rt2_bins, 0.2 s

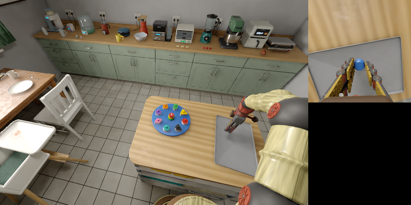R 663 -133 119, 1 -1 -100, 99 -15 1, 30. Base. Camera 53 215 916, 62 22 -75, 33 -94 0

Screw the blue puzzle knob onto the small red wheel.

0 130 166 131 128 128 170 216 128 128 128
